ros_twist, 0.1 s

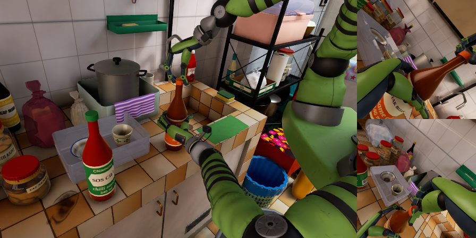R 589 -132 302, 0 0 -100, 96 -29 0, 28, tips 14 17 146, 23 59 144, 6 61 144. L 578 -148 145, 4 -100 0, -100 -4 0, 85, tips 14 10 144, 23 -89 144, 6 -90 144. Camera 571 583 607, 1 -84 -55, -99 -7 9

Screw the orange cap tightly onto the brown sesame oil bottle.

right_twist: {linear: {x: 0.000, y: 0.000, z: 0.000}, angular: {x: 0.03, y: -0.02, z: -0.34}}
right_gripper: {position: 0.013}
right_thumb: {thumb_x: 0.000, thumb_y: 0.000, thumb_z: 0.000}
right_index: {index_x: 0.000, index_y: 0.000, index_z: 0.000}
right_middle: {middle_x: 0.000, middle_y: 0.000, middle_z: 0.000}
left_twist: {linear: {x: 0.000, y: 0.000, z: 0.000}, angular: {x: 0.00, y: 0.00, z: 0.00}}
left_gripper: {position: 0.069}
left_thumb: {thumb_x: 0.000, thumb_y: 0.000, thumb_z: 0.000}
left_index: {index_x: 0.000, index_y: 0.000, index_z: 0.000}
left_middle: {middle_x: 0.000, middle_y: 0.000, middle_z: 0.000}
